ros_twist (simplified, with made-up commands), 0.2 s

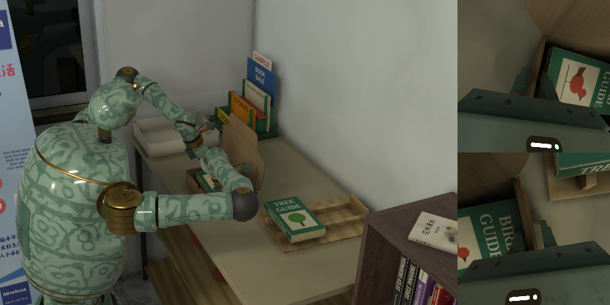R 566 -57 825, 41 -2 -91, -2 -100 1, 28. L 570 186 854, 43 1 -90, -1 -100 -2, 28. Base. Camera -211 -1496 1877, 41 79 -46, 89 -45 2

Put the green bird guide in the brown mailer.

right_twist: {linear: {x: 0.002, y: 0.002, z: -0.001}, angular: {x: 0.00, y: 0.02, z: 0.00}}
right_gripper: {position: 0.032}
left_twist: {linear: {x: 0.000, y: 0.000, z: 0.000}, angular: {x: 0.00, y: 0.00, z: 0.00}}
left_gripper: {position: 0.032}
cmd_vel: {linear: {x: 0.000, y: 0.000}, angular: {z: 0.00}}
